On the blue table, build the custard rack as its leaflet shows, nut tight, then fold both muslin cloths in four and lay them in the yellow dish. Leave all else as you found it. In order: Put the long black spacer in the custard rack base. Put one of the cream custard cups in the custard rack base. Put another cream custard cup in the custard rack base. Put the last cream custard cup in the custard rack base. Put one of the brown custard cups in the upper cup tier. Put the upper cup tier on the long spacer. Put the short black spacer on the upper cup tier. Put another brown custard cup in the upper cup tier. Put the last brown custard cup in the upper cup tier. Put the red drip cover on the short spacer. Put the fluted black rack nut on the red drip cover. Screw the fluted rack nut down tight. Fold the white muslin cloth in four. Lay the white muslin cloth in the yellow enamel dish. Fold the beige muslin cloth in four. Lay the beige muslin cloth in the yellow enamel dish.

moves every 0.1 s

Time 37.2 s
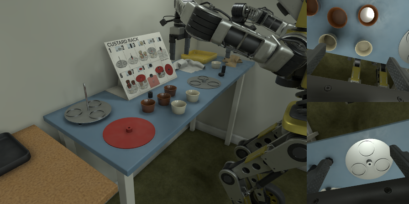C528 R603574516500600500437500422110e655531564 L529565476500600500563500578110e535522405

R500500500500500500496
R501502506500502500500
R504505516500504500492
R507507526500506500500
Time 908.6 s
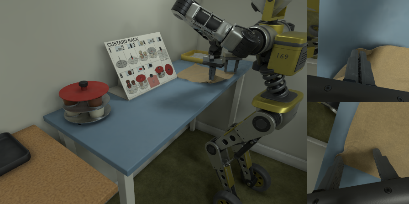C528 R627616567501600499400501501054e685554610 L583611522500600500422500562002e532515491

R505500494500488500500e499497500 L502503500
R503500496500492499500e498497501
Re498497501
R499500500500500500500
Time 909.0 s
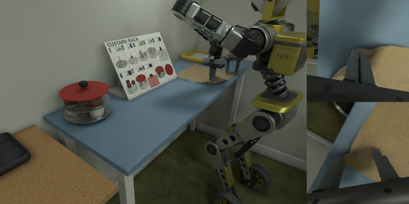C528 R628616565502600499401502489054e684553610 L583612522500600500422500562002e533516492

hold
hold
R501501501
R501502502
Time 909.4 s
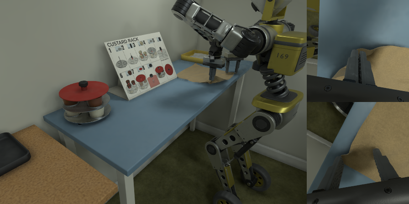C528 R628616565501600499401501489054e684553610 L583612522500600500422500562002e533516492

R501502502500500501500
R501502501
R502502501
R501502501501500501500
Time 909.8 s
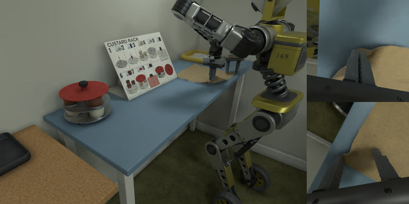C528 R629617566500600499401500489054e686553610 L583612522500600500422500562002e533516492

hold
R500500500500500500500
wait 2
R500500500
R500501500
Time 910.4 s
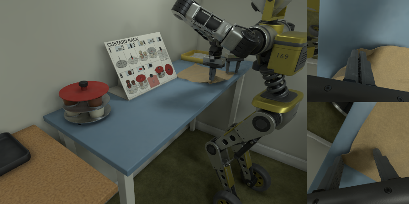C528 R629617566500600500401500489054e686553609 L583612522500600500422500562002e533516492

R500502500
R500503500
R500503500
R500503500
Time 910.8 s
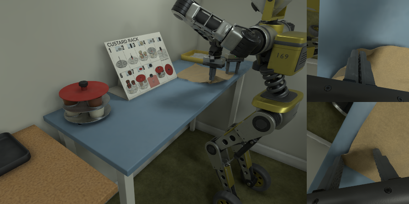C528 R629618566500600500401500489054e686554609 L583612522500600500422500562002e533516492

R500503499
R500503499
R500503500
R500503500
R500500500
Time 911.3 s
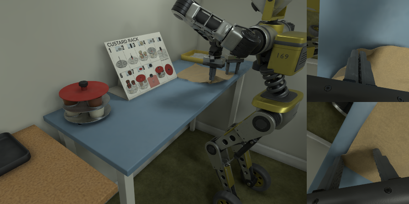C528 R629619566500600500401500489054e686554609 L583612522500600500422500562002e533516492

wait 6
R500502500
hold
hold
hold
R500503500
R500502500500500500497
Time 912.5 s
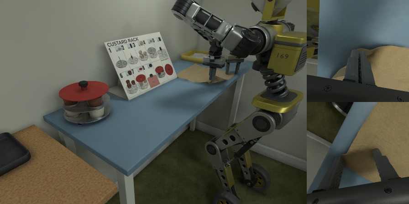C528 R629619566500600500401500489052e686554609 L583612522500600500422500562002e533516492

hold
hold
hold
R500503500500500500497
hold
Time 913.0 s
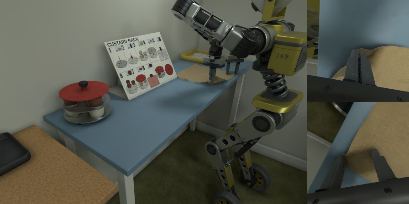C528 R629619566500600500401500489048e686554609 L583612522500600500422500562002e533516492

R500502500
hold
hold
hold
hold
hold
R500503500
hold
R500502500
hold
hold
hold
hold
hold
R500503500
hold
R500502500
hold
hold
hold
hold
hold
R500503500
hold
R500502500
hold
hold
hold
hold
R500503500
hold
R500502500
hold
hold
hold
hold
hold
R500503500
hold
R500502500
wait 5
R500503500
hold
R500502500
R500502500500500500497
hold
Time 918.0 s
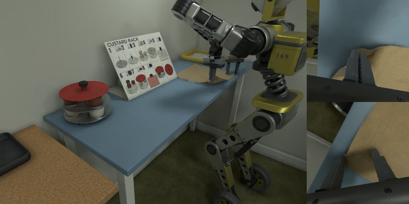C528 R629619566500600500401500489045e685554609 L583612522500600500422500562002e533516492

R500503500500500500497
hold
R500502500
hold
R500502500500500500497
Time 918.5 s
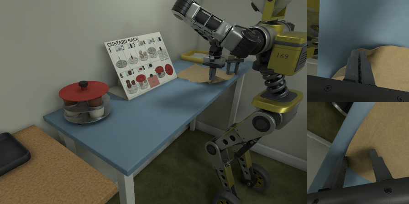C528 R629619566500600500401500489042e685554609 L583612522500600500422500562002e533516492

R500502500500500500509
hold
R500503500
R500503500499500500497
hold
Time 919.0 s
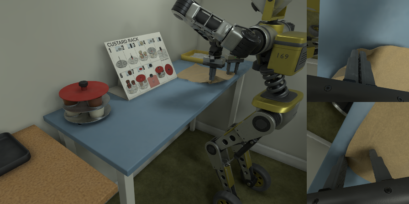C528 R629619566500600500401500489040e686554609 L583612522500600500422500562002e533516492

R500502500500500500500
hold
R500502500500500500497
hold
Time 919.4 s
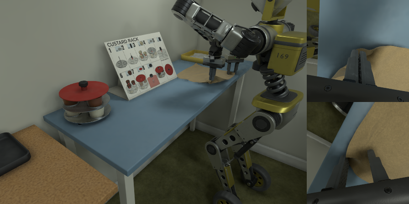C528 R629619566500600500401500489035e685554609 L583612522500600500422500562002e533516492

R500503500
hold
hold
R500502500
hold
hold
hold
hold
R500503500
hold
hold
R500502500
hold
hold
hold
hold
R500503500
hold
hold
R500502500
hold
hold
hold
hold
R500503500
hold
hold
R500502500
hold
hold
hold
hold
R500503500
hold
hold
R500502500
hold
hold
hold
hold
R500503500
hold
hold
R500502500
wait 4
R500503500500500500497
hold
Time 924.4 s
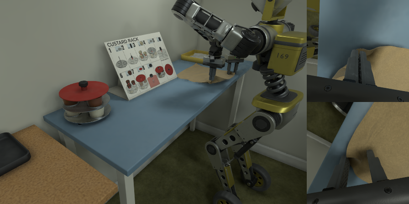C528 R629619566500600500401500489033e685555609 L583612522500600500422500562002e533516492

R500503500500500500497
R500502500
R501502500500500500497
hold
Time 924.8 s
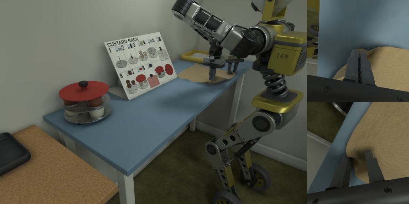C528 R629619566500600500401500489027e685555609 L583612522500600500422500562002e533516492

R500503500
hold
R500502500499500500497
R500502500499500500496
hold
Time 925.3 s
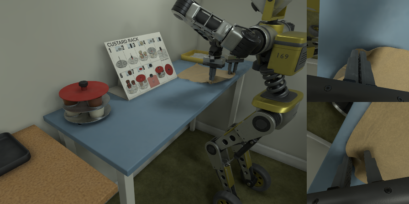C528 R629619566500600500401500489023e686555609 L583612522500600500422500562002e533516492

R500503500500500500497
hold
hold
R500502500500500500497
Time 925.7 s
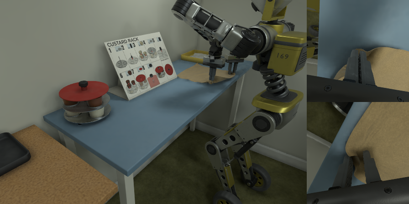C528 R629619566500600500401500489017e686555609 L583612522500600500422500562002e533516492

hold
R500502500500500500497
hold
R500503500500500500497
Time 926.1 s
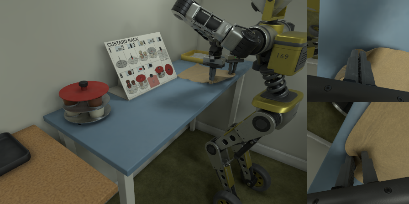C528 R629619566500600500401500489012e686555609 L583612522500600500422500562002e533516492

hold
hold
R500502500
R500502500500500500497
hold
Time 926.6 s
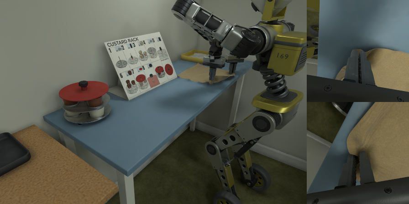C528 R629619566500600500401500489008e686555609 L583612522500600500422500562002e533516492

hold
hold
R500503500499500500497
hold
R500502500500500500504
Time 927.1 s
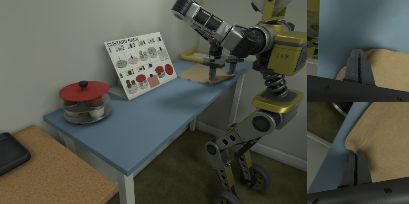C528 R629619566500600500401500489002e686555609 L583612522500600500422500562002e533516492

hold
R500503500500500500495
hold
hold
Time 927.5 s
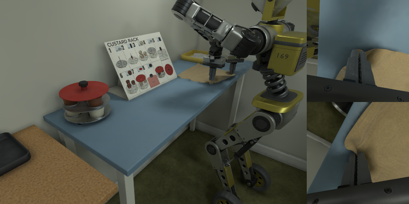C528 R629619566500600500401500489002e686555609 L583612522500600500422500562002e533516492

R500502500
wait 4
R499495504500503500500 L500494501501500499500
R498487507500506500500 L500489501502500498500
R497483507500508500500 L500487501502500498500
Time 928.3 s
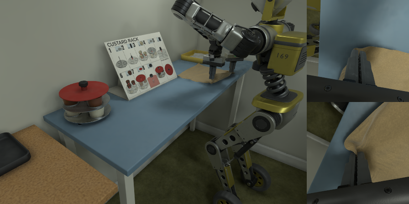C528 R628616567500600500400500494002e687553609 L583609522501600501422500562002e532515489

R497483507500508500500 L499487501502500498500
R498482507500508499500 L500487501502500498500
R498482506500508499500 L500486501503501498500
R498482505500509500500 L500484501
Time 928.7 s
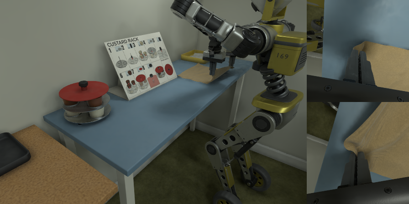C528 R627608570500600500400500506002e688550609 L583603523504600505422500563002e530513482

R499481504500510500500 L501482501501500499500
R499480504500511500500 L501481501
R499480504500512500500 L501481500501500499500
R500480504500511500500 L501480501502500499500e502492486
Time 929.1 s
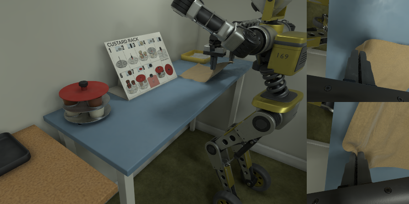C528 R627601572500600500402500520002e689546609 L584596523505600506422500563002e530511476

R500480503500511500500 L502480500501500499500e503492488
R500481503500511500500 L502481500501500499500e502494489
R499481503500511500500 L501481501501500499500e502495489
R499480503500512499500 L501481501501500499500
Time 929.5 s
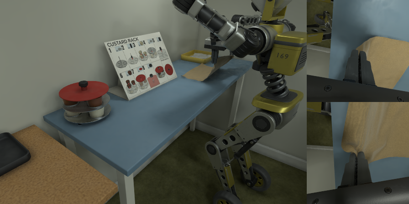C528 R627592573500600500407500537002e690541609 L584587523507599509422500563002e531507471

R499480503500512499500 L501481501501500499500
R499484503500511500500 L501485500501500499500
R500489503500511500500 L501490500501500499500
R500496502500508500500 L501497501
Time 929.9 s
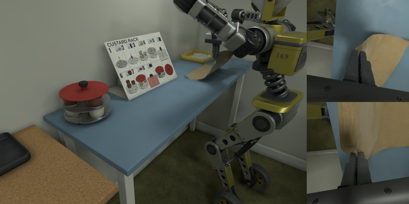C528 R626583575500600499416500554002e690538608 L585579523508599511422500563002e532507467

R499503501500505500500e500496499 L500503501
R499509501500504500500e501500500 L500509500
R500511500500504500500 L499513500
R500513500500504500500 L499514500
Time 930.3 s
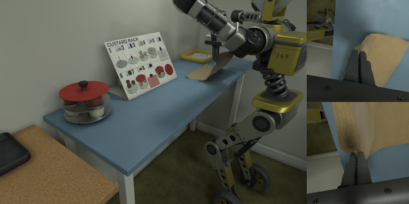C528 R626586575500600499420501560002e690538608 L585583523509599510422500563002e531508469

R499513500500503500500 L499513501
R500508500500502500500 L500508500
hold
R500500500 L500500500
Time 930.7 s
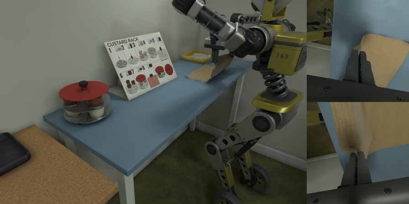C528 R626590575500600499422501563002e690540609 L585586524509599511422500563002e531509470

hold
R499500502 L499500501
R495499507501503500500 L494500506
R490499512501507500500 L489500511499499501500
